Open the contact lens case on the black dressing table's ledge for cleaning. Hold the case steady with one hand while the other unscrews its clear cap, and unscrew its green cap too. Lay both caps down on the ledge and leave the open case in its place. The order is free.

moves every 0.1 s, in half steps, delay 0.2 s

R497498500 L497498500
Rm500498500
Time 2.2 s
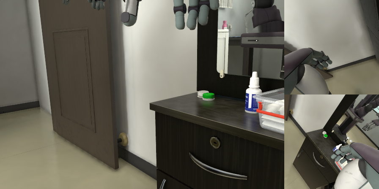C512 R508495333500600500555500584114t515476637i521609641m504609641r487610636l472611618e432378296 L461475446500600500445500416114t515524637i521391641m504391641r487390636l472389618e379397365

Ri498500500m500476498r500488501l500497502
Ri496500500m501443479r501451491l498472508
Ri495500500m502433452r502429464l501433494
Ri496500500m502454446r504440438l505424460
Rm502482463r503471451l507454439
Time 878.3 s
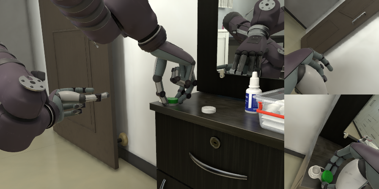C512 R519538408502600510592495539023t516523640i524561641m506559640r491537558l477535552e460467304 L471536420581500558558500419047t515502639i515415641m507465580r491468570l478468562e382486404

L603508443500500500500
L599506447
L588506453
L576504461
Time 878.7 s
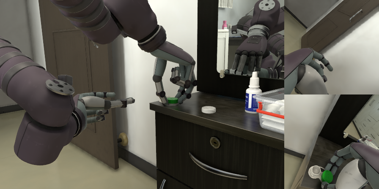C512 R519538408502600510592495539023t516523640i524561641m506559640r491537558l477535552e460467304 L488537409580500560560500420047t515502639i515415641m507465580r491468570l478468562e392493388

L554504473
L530500484
hold
hold
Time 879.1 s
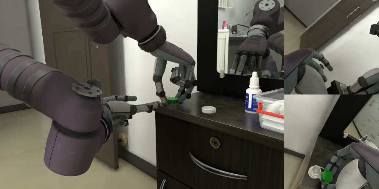C512 R519538408502600510592495539023t516523640i524561641m506559640r491537558l477535552e460467304 L501539402580500560560500420047t515502639i515415641m507465580r491468570l478468562e398503377

hold
hold
Rt501508498i499496498m500498499
Rt500501500i500499500m500499500
Rt500498500i500502500m500502500
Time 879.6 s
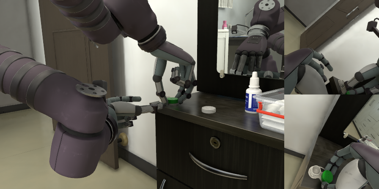C512 R519538408502600510592495539023t516522640i524561641m506559640r491537558l477535552e460467304 L503539401581500559559500419047t515502639i515415641m507465580r491468570l478468562e399504376

Rt500497500i500503500m500503500
hold
hold
hold
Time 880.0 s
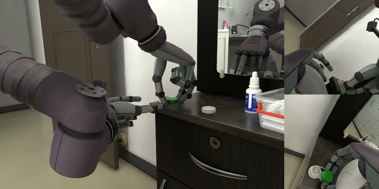C512 R519539407502600509592495539027t516520639i524563640m506562640r491537558l477535552e460467304 L503539401581500559559500419047t515502639i515415641m507465580r491468570l478468562e399504376

Rt500498500
R497498500500498500500
R497496500500494500500
R497496500500488500500
R499494501500482500500t500498501
R499494501500480500500t500499500
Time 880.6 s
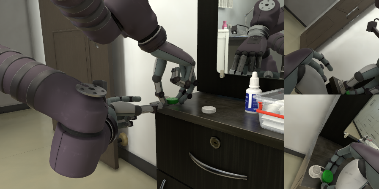C512 R519539408501600509591495540029t516519639i524564640m506563640r491537558l477535552e460467304 L503539401581500559559500419047t515502639i515415641m507465580r491468570l478468562e399504376

R499494501499482499500t500501500m500501500r500499501l500499501
R499496501r500498506l501498505
Rr500498506
Rt499501500i499500500r500498507l501499506
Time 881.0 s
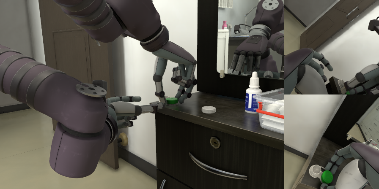C512 R519538408500600509587495549030t516519639i524564640m506563640r491536558l477535552e460467303 L503539401581500559559500419047t515502639i515415641m507465580r491468570l478468562e399504376

Rr500498506l500499505
Rt499505500i499496500m500496500r500498506l500498505
hold
Rt500501500i500499500m500499500l500499502
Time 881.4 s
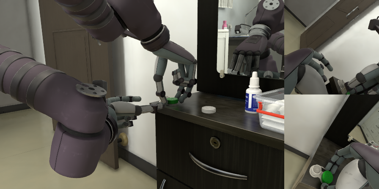C512 R519538408500600509586495550029t515520639i524564640m506564640r491533567l478533560e460467303 L503539401581500559559500419047t515502639i515415641m507465580r491468570l478468562e399504376

Rt501505499i500499499m500499499r500500499l500501500
Rt501511497i499496498m500496497r500500496l500501497
Rt502516496i499493498m500493497
Rt501514497r500500496l500500497
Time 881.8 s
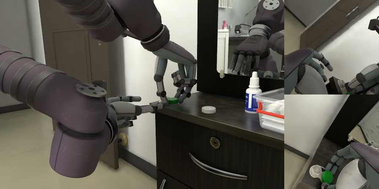C512 R519538408500600509586495550025t515522639i524562640m506562640r491532569l478532562e460467303 L503539401581500559559500419047t515502639i515415641m507465580r491468570l478468562e399504376

Rt501514497i499492498m500493498r500501496l500501497
Rl500501497
Rr500501497l500501497
Rr500501497l500501497
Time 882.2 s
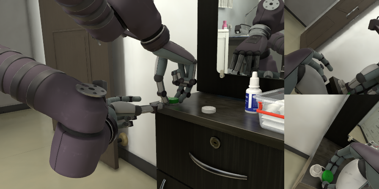C512 R519538408500600509586495550023t515524639i524562640m507561640r491533564l478533558e460467303 L503539401581500559559500419047t515502639i515415641m507465580r491468570l478468562e399504376

hold
Rr500501497l500501497
hold
Rr500501498l499501498
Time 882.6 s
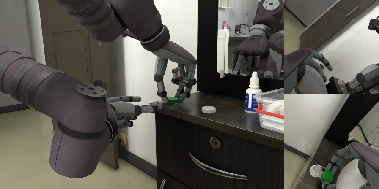C512 R519538408500600509586495550023t515524639i524562640m507561640r491534561l478534554e460467303 L503539401581500559559500419047t515502639i515415641m507465580r491468570l478468562e399504376

hold
Rr499502499 L499498501
L506500505
L513500512
L525500520500498500500
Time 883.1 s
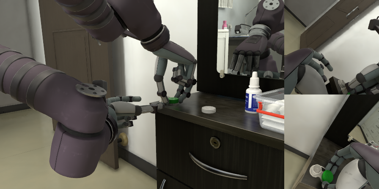C512 R519538408500600509586495550023t515524639i524562640m507561640r490536558l477535552e460467303 L503539402581500559559500419047t515502639i515415641m507465580r491468570l478468562e399504376

L532500524
L537502528
L538502529500498500500
L534500525
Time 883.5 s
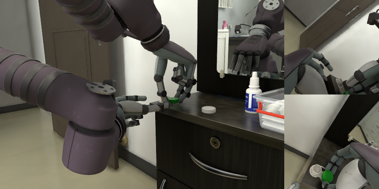C512 R519538408500600509586495550023t515524639i524562640m507561640r490537558l477535552e460467303 L508539405580500560560500420047t515502639i515415641m507465580r491468570l478468562e400509374

L526500519
L515498511
hold
hold
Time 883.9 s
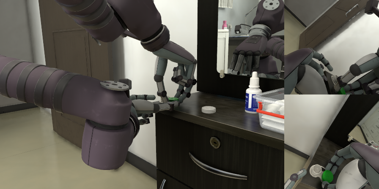C512 R519538408500600509586495550023t515524639i524562640m507561640r490537558l477535552e460467303 L513540409580500561561500420047t515502639i515415641m507465580r491468570l478468562e402514371

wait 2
L499498501
L502498504
L503498506
L506498505
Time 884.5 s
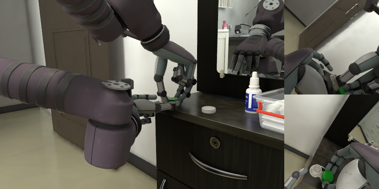C512 R519538408500600509586495550023t515524639i524562640m507561640r490537558l477535552e460467303 L514540409580500560560500420047t515502639i515415641m507465580r491468570l478468562e402516370

L506496505
L507498507
L506498505
L506498505
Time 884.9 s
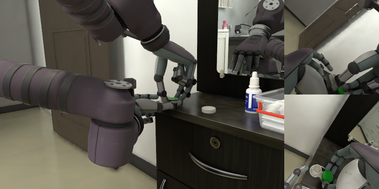C512 R519538408500600509586495550023t515524639i524562640m507561640r490537558l477535552e460467303 L515540410580500561561500420047t515502639i515415641m507465580r491468570l478468562e402518368

L504496504
hold
L497498500m500500499
hold
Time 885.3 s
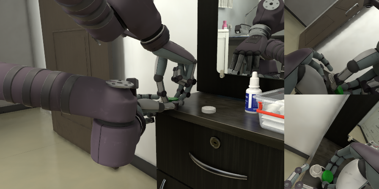C512 R519538408500600509586495550023t515524639i524562640m507561640r490537558l477535552e460467303 L515540411579501561561500421047t515502639i515415641m507465581r491468570l478468562e402520367

Lm500501499
hold
hold
hold
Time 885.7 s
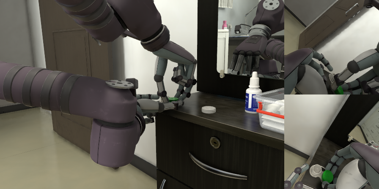C512 R519538408500600509586495550023t515524639i524562640m507561640r490537558l477535552e460467303 L515540411579501561561500421047t515502639i515415641m507465580r491468570l478468562e402519368

L499496499
R496498499 L499494499
R494498497
R493496496 L497494500
L497494500
hold
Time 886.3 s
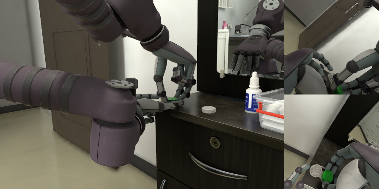C512 R519538408500600509586495550023t515524639i524562640m507561640r490537558l477535552e460467303 L515540410580500561561500420046t515502639i515415641m507465580r491468570l478468562e402519368

R497498497 Lm500499500
hold
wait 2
Lt500494500i500506500
Li500501500
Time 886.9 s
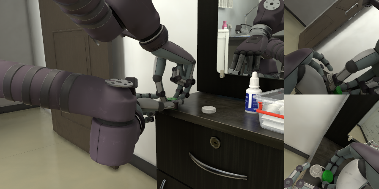C512 R518538407500600509586495550023t515524639i524562640m507561640r490537558l477535552e460466303 L515539410580500561561500420047t515502639i515415641m507465580r491468570l478468562e402518368

Li500506500m500500499r500500499l500500499
Lt500490500i500511498m500500496r500499497l500499497
Lt501484500i501518497r500500496
L497498500t501485499i501515497m500500496r500500496l500499497
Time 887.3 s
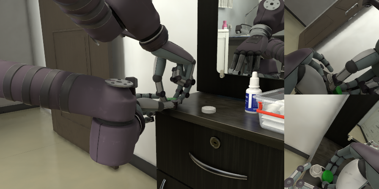C512 R518538407500600509586495550023t515524639i524562640m507561640r490537558l477535552e460466303 L515539410580500561561500420039t515496639i515419641m507465579r491468569l478468562e402518368

Lt501484499i501515498m500500496r500499496l500499497
Lt501484498i501515497m500500496r500499496
Lm500500496r500499497l500499497
L497498500m500500496r500499497l500499497
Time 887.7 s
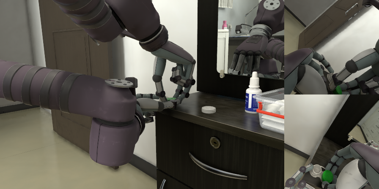C512 R518538407500600509586495551023t515524639i524562640m507561640r490537558l477535552e460466303 L515539410580500560560500420034t515493640i515424640m507464573r491467563l478467557e402518368

Lm500500496r500499497
Lm500499496r500499497l500499497
hold
Lm500499498r500498498l499499498
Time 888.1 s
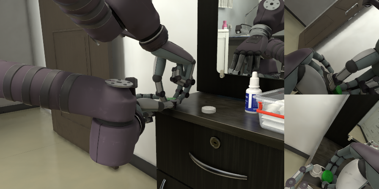C512 R518538407500600509586495550023t515524639i524562640m507561640r490537558l477535552e460466303 L515539410580500560560500420034t515493640i515424640m507464568r491466559l478466554e402518368

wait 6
Lt500492500i500508499
Lt500499500i500500501
Rt500513497i499492497 Lt500502500i500498500
hold
L497498500t500501500
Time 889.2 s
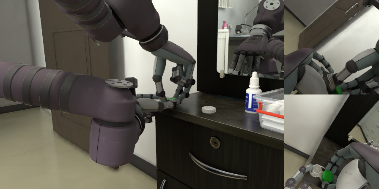C512 R518538407500600509586495550023t515524639i524562640m507561640r490537558l477535552e460466303 L515539410580500560560500420036t515494640i515423641m507463566r491464558l477465552e402518368

hold
hold
hold
hold
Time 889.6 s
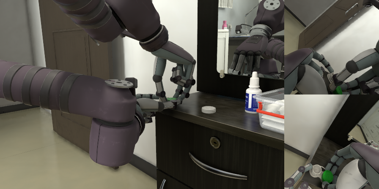C512 R518538407500600509586495550023t515523639i524561640m507561640r490537558l477535552e460466303 L515539410580500560560500420038t515496640i515422640m507463566r491464558l477465552e402518368

hold
L499500499499500499500
hold
Lt500499500i500504501m500502514r500504513l501504511
L497498500
Lt500498500i499500500
Lt500493500i500504499m500499502r500500502l500500501
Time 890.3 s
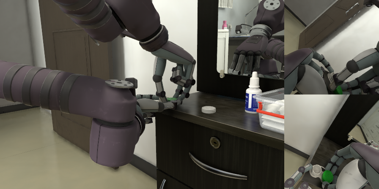C512 R518538407500600509586495550023t515523639i524561640m507561640r490537558l477535552e460466303 L515540410580500561561499420037t515496640i515423641m507465573r491467564l477468557e402518368

Lt500486499i501510497m500500497r500500497l500499497
Lt500481498i501517496m500500496r500500496
Li501517496m500500496r500500496l500499497
Lt500482498m500500496r500499496l500499497
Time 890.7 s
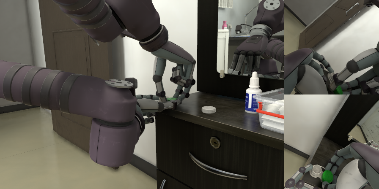C512 R518538407500600509586495550023t515523639i524561640m507561640r490537558l477535552e460466303 L515540410580500561561499420034t515494640i515424640m507465578r491468568l478468560e402518368

Lm500500496l500499497
Lm500500496r500499497l500499497
Li502517496m500500496r500499497l500499497
hold
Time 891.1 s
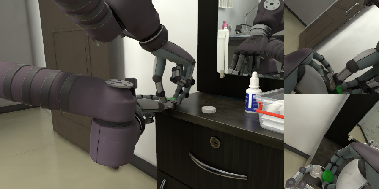C512 R518538407500600509586495550023t515523639i524561640m507561640r490537558l477535552e460466303 L515540410580500561561499420033t515493640i515424640m507465572r491467564l478467557e402518368

Lm500499496r500499497l500499497
hold
Lr500499497
Lm500498498r500499498l499499499
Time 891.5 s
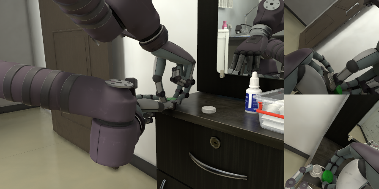C512 R518538407500600509586495550023t515523639i524561640m507561640r490537558l477535552e460466303 L515540410580500561561499420034t515493640i516424640m507464568r491466560l478465553e402518368

hold
Rt502514497
Rt502517496i498491497m499492497 Lt501478497i501521495r500499500
Rt503527492i497486495m499487495 Lt502469495i502529491m500501501
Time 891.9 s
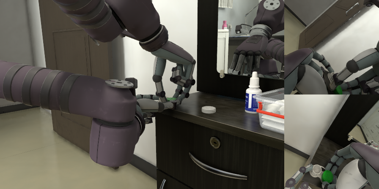C512 R518538407500600509586495550023t515523639i524561640m507561640r490537558l477535552e460466303 L515540410580500561561499420035t515493640i516424640m507462565r491465558l477464552e402518368

Rt503529491i497485494m499487494 Lt502468494i502531490
Rt503530491i497484494m500486494 Lt502467494i503532490
hold
hold
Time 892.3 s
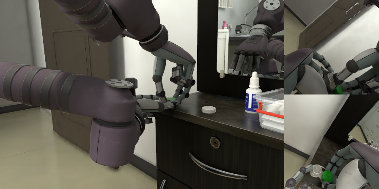C512 R518538407500600509586495551022t515524639i523561640m506559640r490537558l477535552e460466303 L515540410580500560560499420033t515492640i515425640m507463566r491464558l477464552e402518368

hold
hold
Rt504539485i497480492m499482492 Lt503457489i502540484
Rt504541483i497479491m499481491 Lt504455488i503542483m500499499
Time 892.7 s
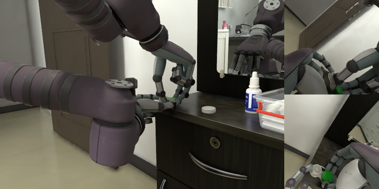C512 R518538407500600509586495551022t515524639i523561640m507560640r490537558l477535552e460466303 L515540410580500560560499420033t515492640i516425640m507463566r491464558l477464552e402518368

Ri497478491 Li506543483
Rt504541483 Lt503455488i508543483
hold
hold
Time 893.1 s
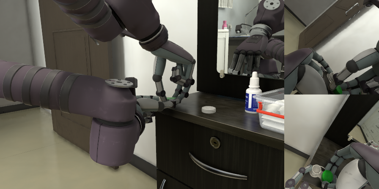C512 R518538407500600509586495551021t516524639i525560640m507559640r490537558l477535552e460466303 L515539410580500560560500420033t516492640i511424640m507462565r491464558l477464552e402518368

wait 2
R499500499500496500500 Lt502455488
R497500500500492500500
R497500500500488500500 Lt501455488
R497500500500488500500
R497500497500488500500 L500500500
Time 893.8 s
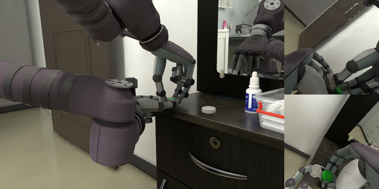C512 R518538407500600508585495552021t516524639i525560640m507559640r490537558l477535552e460466302 L515539411580500561561500420033t515492640i512424640m507462565r491464558l477464552e402518368

R496500499500488500500
R496500499500486500500
R496502499500486500500
hold
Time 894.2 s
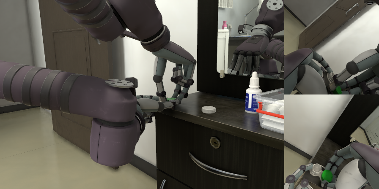C512 R518538407500600509581495558021t518525639i525561640m507559640r490537558l477535552e460467301 L515539411579500561561500421033t514491640i512424640m507462565r491464558l477464552e402519368

hold
hold
Lt502456488i507545482
Rt499540483i495477490
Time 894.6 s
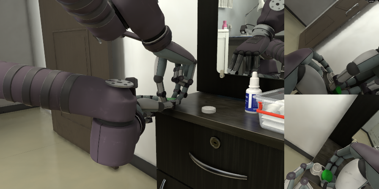C512 R518538407500600509579495562021t519525639i525561640m507559640r490537558l477535552e460467301 L515539411579500561561500421033t514491640i512424640m507462565r491464558l477464552e402519368

hold
hold
Li498544482
hold
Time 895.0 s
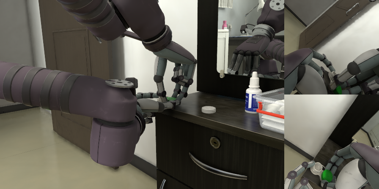C512 R518538407499600509579495562021t518525639i524562640m507560640r490537558l477535552e460467301 L515540410579500561561499421033t513491640i521424640m507462565r491464558l477464552e402519368

Lt505456488i496543482
R496506499500502500500t498534487i497481493m498483491 Lt507462491i489536487
R497506500500506500500t497530490i497483494m499485493 Lt508467493i490533489
R499500499499512499500t496525492i498485495m499488495 Lt506471494i500531491
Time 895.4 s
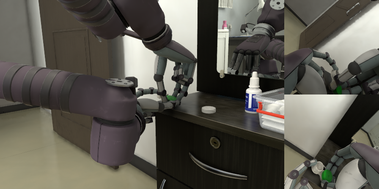C512 R518538407499600509579495562021t518525639i524562640m507560641r490537558l477535552e460467301 L515539410579500561561498421032t511490640i527425640m507462565r491464558l477464552e402519367

R499500499499514499500t496523493i498486495m500489495 Lt504473495i500529492
R499500499499516499500t496521494m500490496 L497496500t503475496i502527494
R500500500500516500500i497487496m500491496 Lt503476496i503525494
R500500500500514500500t498520494 Lt502476496
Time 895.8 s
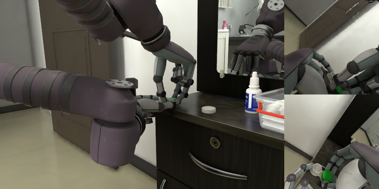C512 R518538407500600509582495558021t516524639i524562640m506560640r490537558l477535552e460466302 L515540411579501561561499421033t516491640i514423640m507462565r491464558l477464552e402519368

Ri498489496 L497498500t502476496i502523494
Lt502477496
Lt502477497
Lt502478497
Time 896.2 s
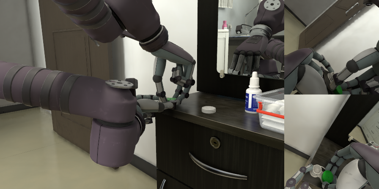C512 R518538407501600509586495551022t514523639i524561640m506560640r490537558l477535552e459466303 L515540410580501561561500420034t516492640i515424640m507462565r491464558l477464552e402519368

Rm500492497 Li502522495
R499498499 Li502522495
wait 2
L497498500497500497500
L497498500494500495500
L497500500493500493500
L497502500491500492500
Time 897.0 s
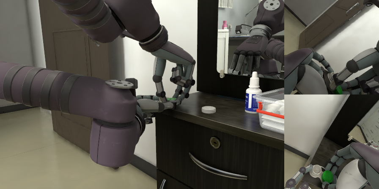C512 R518538407501600509586495550022t514523639i524560640m506560640r490537558l477535552e459466303 L515540410579500561561499421034t516493640i514424640m507462565r491464558l477464552e402519368

L497502500490500493500
L499502499490500493500
hold
hold
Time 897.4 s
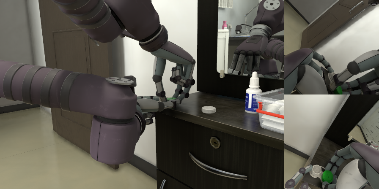C512 R518538407501600509586495550022t514523639i524561640m506560640r490537558l477535552e459466303 L515540410579500561561493421034t515493640i515424640m507462565r491464558l477464552e402519368

hold
Rt501525493i497487495m500489495 Lt503473496i501526493m500500501
Rt503537486i496481492m499483492r501499501 Lt504459490i503539485m500501501
Rt503540484i496479491m499482491 Lt505456489i504542484
Rt503541484i497478491m499481491r501500500 Lt506455488i504542483
Rr500501499 Li498542482
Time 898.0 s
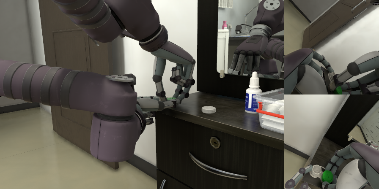C512 R518538407501600509586495551021t514524639i523560640m506559640r491536558l477535552e459466303 L515540410579500561561491421034t514492640i516425640m507463566r491464558l477464552e402519368

Ri496480492 Lt509455487i483540482m500499499
Lt512455487i482540482
hold
Lt509456488i502543484
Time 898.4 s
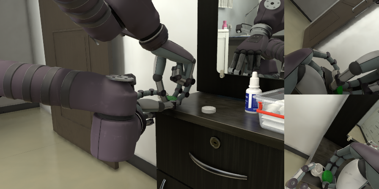C512 R518538407501600509586495550021t514524639i525560640m506559641r491537557l477535552e459466303 L515540410579500561561490421032t512491640i528426640m507463566r491464558l477464552e402519367

hold
hold
hold
hold
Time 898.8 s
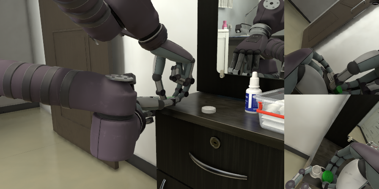C512 R518537408501600509586494551021t514524639i523560640m506559640r491537557l477535552e459466303 L515539411579500561561492421033t517491640i513424640m507462565r491464558l477464552e402518368

L497504500499500499500t505457488i505542484
R500506497 L497504500500500500500
L497504500501500501500
L497502500501500501500i503543483
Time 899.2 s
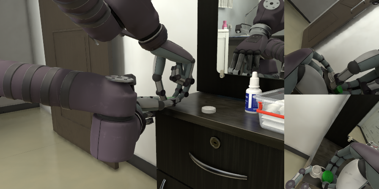C512 R518538408501600509586495551021t514524639i523560640m506559640r491537557l477535552e459466303 L515540410579500561561492421033t517491640i515424640m507462565r491464558l477464552e402519368

L497500500503500503500
hold
Li496544482
hold
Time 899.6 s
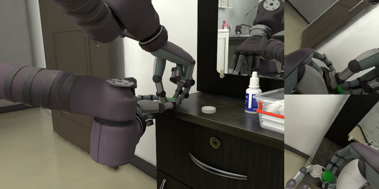C512 R518538408501600509586495551021t514524639i523560640m506559640r491537557l477535552e459466303 L515541410579500561561494421033t517491640i524424640m507462565r491464558l477464552e402519367

hold
R500504497 Lt507456488i507542485
hold
Lt505457488i505543484
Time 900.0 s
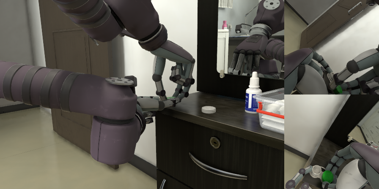C512 R518538408501600509586494551021t514524639i523560640m506559640r491537557l477535552e459466303 L515539410579500561561496421033t517491640i512424640m507462565r491464558l477464552e402519367

Li496544482
L496494502500500500500
Lt507456487i491544481
hold
